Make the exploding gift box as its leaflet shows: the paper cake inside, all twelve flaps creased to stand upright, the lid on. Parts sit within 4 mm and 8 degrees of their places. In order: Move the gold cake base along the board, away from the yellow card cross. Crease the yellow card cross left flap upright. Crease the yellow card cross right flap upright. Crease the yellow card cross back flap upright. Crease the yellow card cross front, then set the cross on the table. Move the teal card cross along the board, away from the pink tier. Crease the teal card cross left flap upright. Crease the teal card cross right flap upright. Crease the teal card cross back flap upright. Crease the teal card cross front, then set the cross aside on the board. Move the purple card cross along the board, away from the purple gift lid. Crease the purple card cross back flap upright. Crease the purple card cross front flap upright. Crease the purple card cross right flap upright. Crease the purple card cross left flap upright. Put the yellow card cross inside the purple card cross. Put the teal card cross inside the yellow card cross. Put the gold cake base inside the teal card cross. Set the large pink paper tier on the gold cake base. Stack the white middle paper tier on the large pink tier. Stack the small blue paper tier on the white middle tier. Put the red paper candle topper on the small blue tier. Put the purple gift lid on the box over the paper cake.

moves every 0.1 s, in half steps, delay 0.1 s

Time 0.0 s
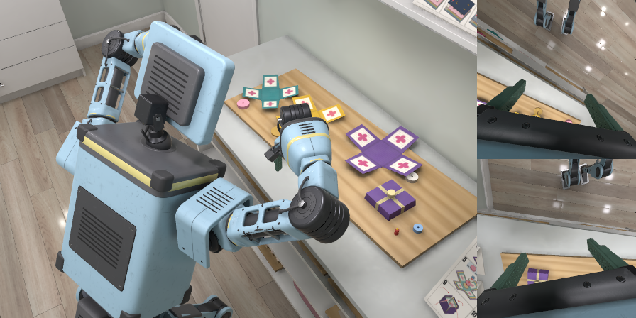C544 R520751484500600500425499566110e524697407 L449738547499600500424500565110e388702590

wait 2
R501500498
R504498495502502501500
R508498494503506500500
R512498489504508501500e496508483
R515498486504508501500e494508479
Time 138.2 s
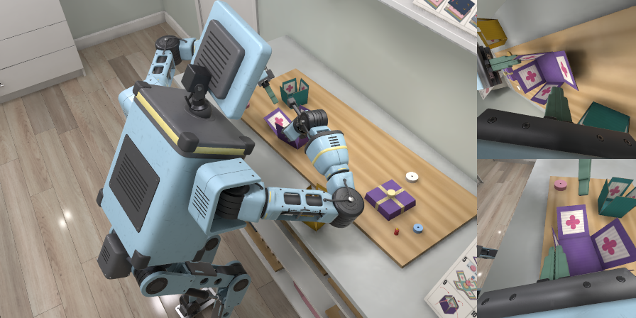C544 R518795583462570561572481567001e552778477 L508791619545573448492561579000e411750661

L457538511476444539500
L480544506480458528500
L493530501490476517500
L497512501
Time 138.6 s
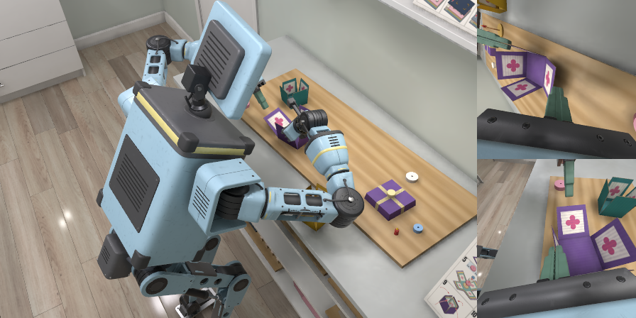C544 R518794583462570561572481567001e552778477 L500799621544577453450564558000e401749661

hold
hold
L504514495
L507530490
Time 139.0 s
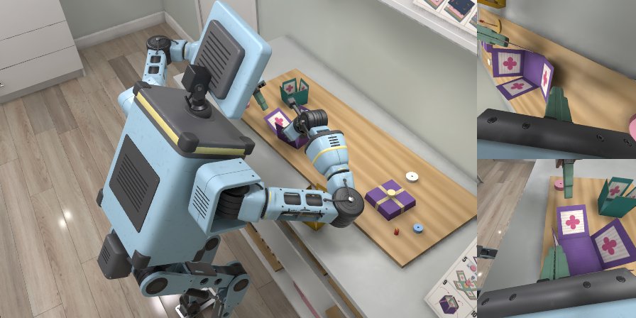C544 R518794583462570561572481567001e552778477 L500800621543577454448564557000e401749661

L506538487
L508534488
L519520478
L531502466e538492499
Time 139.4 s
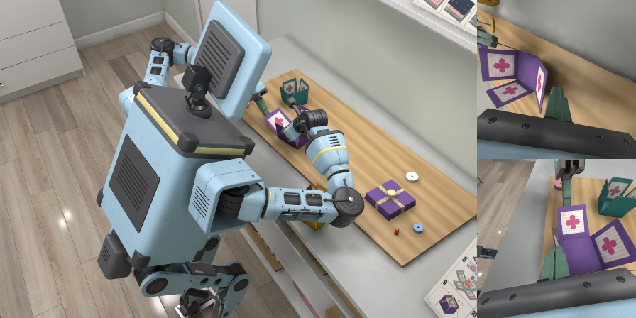C544 R518794583462570561572481567001e552778477 L502807618543577453448564557000e404751661

L538472460e547478497
Re501500498 L541450457e548472496
L541456453e549476494
L546472451498500499500e560478490
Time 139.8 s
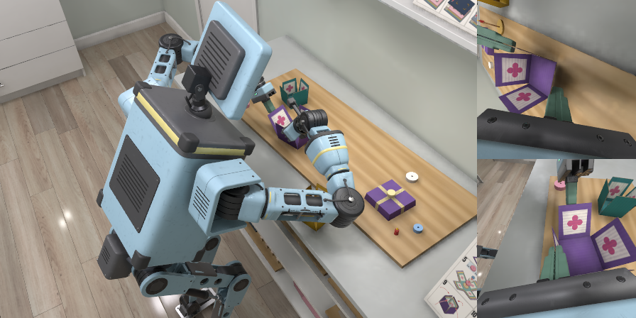C544 R518794583462570561572481567001e553778477 L510800609543577454448563557000e414748660

L546496451
L548508452
L546524453
L539540458
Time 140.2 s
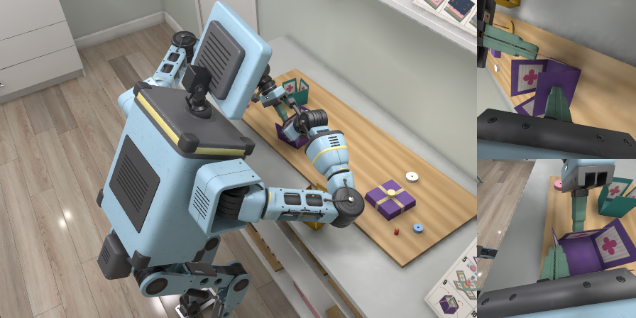C544 R518795583462570561572481567001e553778477 L521800599543577453448564557000e427745658

L525556474
L512560488
L503540497e511512496
L500514500
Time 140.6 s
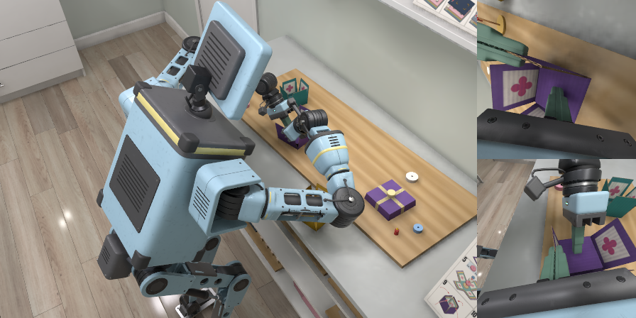C544 R518795583462570561572481567001e553778477 L525811594543577453448564557000e436750655

hold
hold
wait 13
L500502500
L510472492
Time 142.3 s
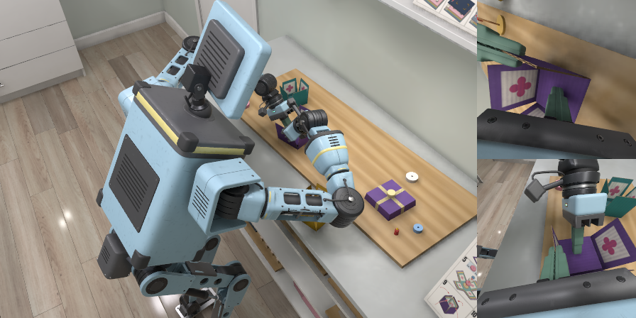C544 R518795583462570561572481567001e552778477 L525811594544577453448564557000e436750655

L520438480
L524416476
Re500502500 L521416479e517456486
L503440499
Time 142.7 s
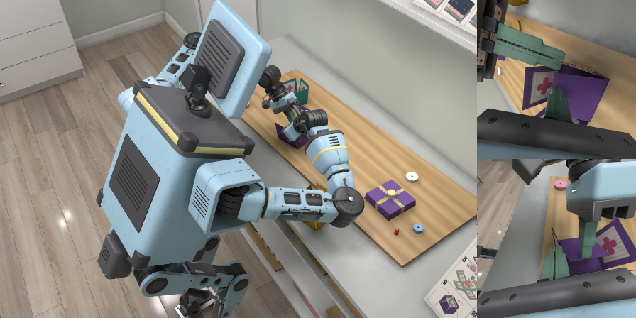C544 R518795583462570561572481567001e552778477 L529798590543577453448564557000e439745653

L483468519
L469488534
L466498537
L466502535
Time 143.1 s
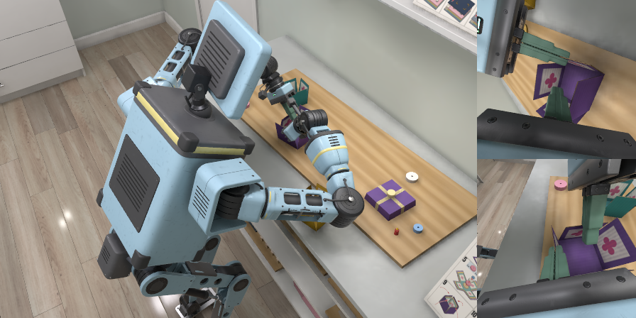C544 R518795583462570561572481567001e552778477 L525791594543577453448564557000e435741654

L472502529
L484502517
L495502506
L500500500
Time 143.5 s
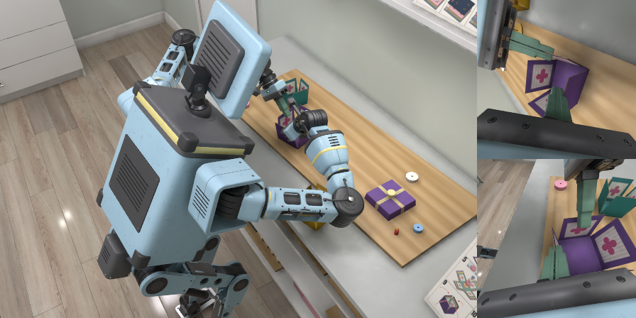C544 R518795583462570561572481567001e552778477 L520791599543577453448564557000e427743657

hold
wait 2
R500502500500500500525
hold
hold
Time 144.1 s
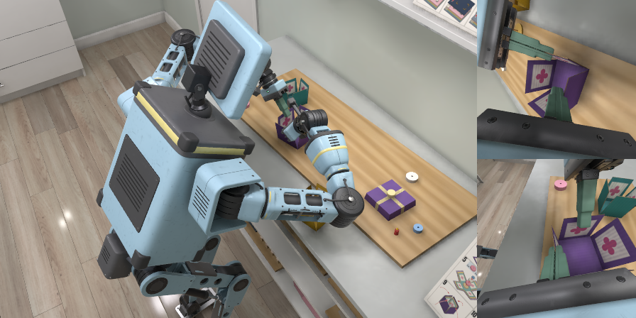C544 R518795583462570561572481567001e552778477 L520791599543577453448564557000e427743657

hold
hold
hold
R502488496 L500488500
R503468488 L503468499e502482496
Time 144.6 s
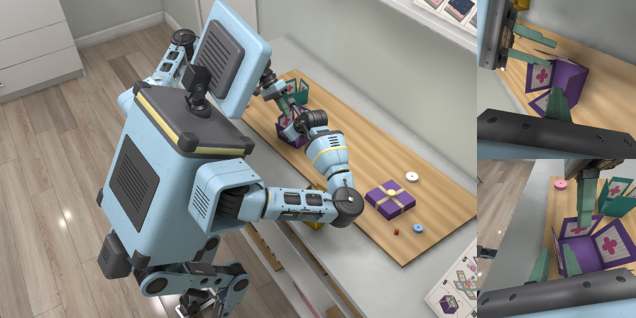C544 R518795583462570561572481567026e552778477 L520791599543577453448564557000e427743657

R504460476 L497460507e492478499
R505468465 L483468527e473490505
R506482443499500502500 L466480555e449500512
R509496416 L450490581
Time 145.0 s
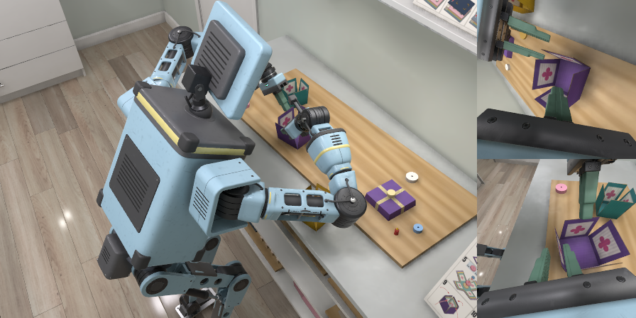C544 R519788578462570561572481567026e554775473 L519784602543577453448564557000e425740657

R511504398499500502503 L440496594
R511502393 L437494595
R511506393497500501500e474482383 L438496597
R512506391 L437496599
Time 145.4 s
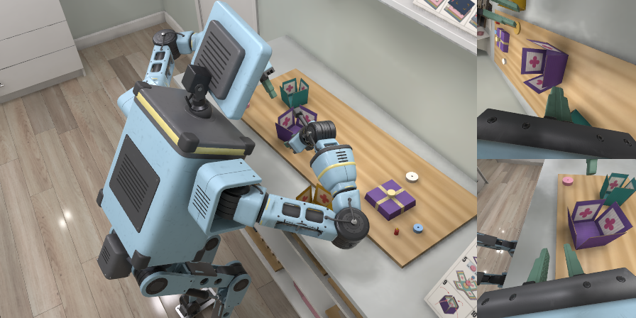C544 R522787558461569561572482567029e551774452 L507783620544577453448564557000e408744660

R512506391497500501500 L442496590
R512506391 L450498576e454502495
R512506391498498504500 L467498553e473496497
R514506392 L487498525e489502500
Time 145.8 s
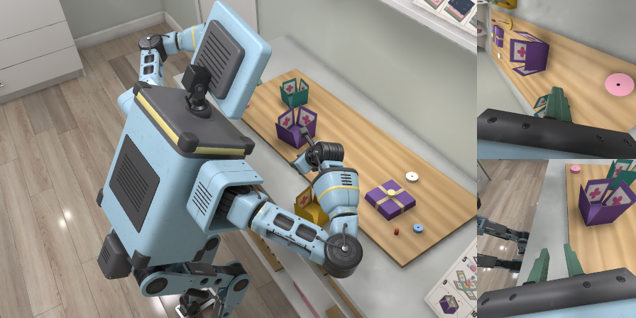C544 R524788534461570560573483567029e542768426 L495782639544576453448564556000e395746660

R513506394497500501503 L498500505e500502500
R513504394497500501500
R511504393
R513504394498500504500
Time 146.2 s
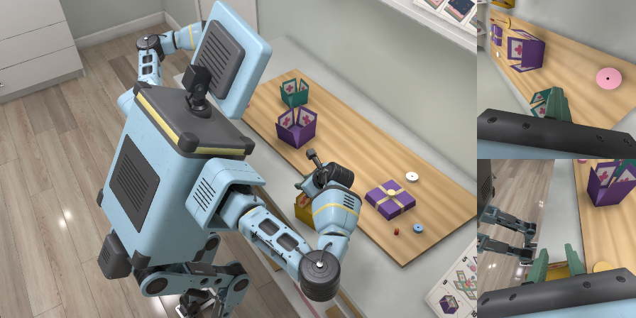C544 R527789511460570560573484567032e524753405 L493782643543577453448564557000e393746660

R512504400e418436463
R512504411e429456472
R507504435
R503502469
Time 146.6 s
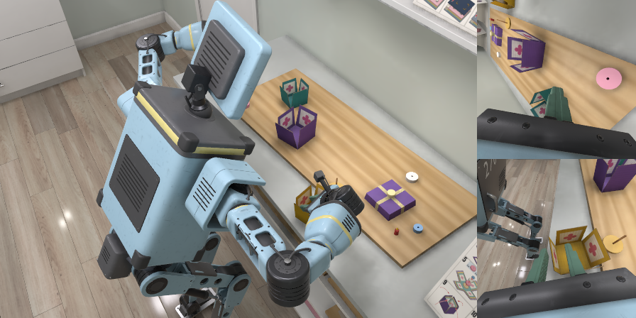C544 R530790489460569560573485567032e505738396 L493782643543577453448564557000e393746660

hold
R502502501
hold
hold
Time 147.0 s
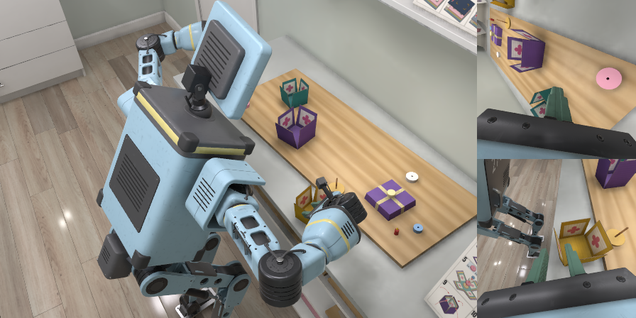C544 R530790485459570559573486567032e503737395 L493782643543577453448564557000e393746660

hold
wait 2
R493518510500498500500 L498500499
R486536520500496500500
R484540526 L500500500
